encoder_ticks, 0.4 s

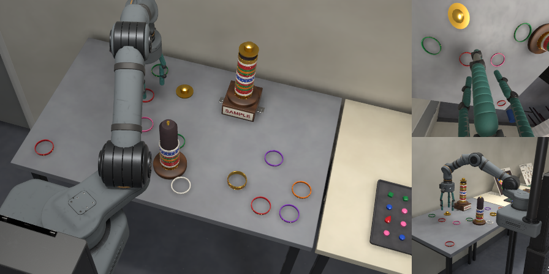R joints 29 -45 55 67 -19 69 22, 647 55 108, -2 0 -100, -43 -90 1, 76. Torso joints 783. Base. Camera -396 -417 1388, 57 15 -81, 29 -96 3
2373,1541,2672,2810,1833,2837,2300,76,783,0,0,2048

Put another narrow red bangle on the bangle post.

2280,1636,2799,2674,1832,2835,2299,76,783,0,0,2048
